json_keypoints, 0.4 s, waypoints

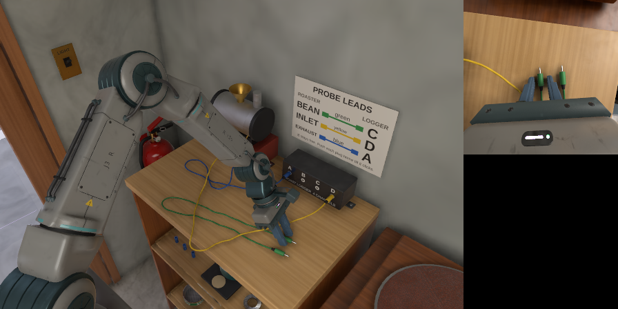R 567 -103 865, 6 -42 -90, -99 -15 0, 25. Base. Camera 45 -415 1629, 57 53 -63, 64 -76 -5
{"arm": {"points": [558.9, -52.8, 973.6, 589.1, -100.0, 865.1, 544.3, -106.9, 865.1]}, "base": [0.0, 0.0, 0.000]}

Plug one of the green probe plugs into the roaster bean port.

{"arm": {"points": [559.0, -52.8, 972.5, 576.7, -101.9, 864.0, 556.6, -105.0, 864.0]}}
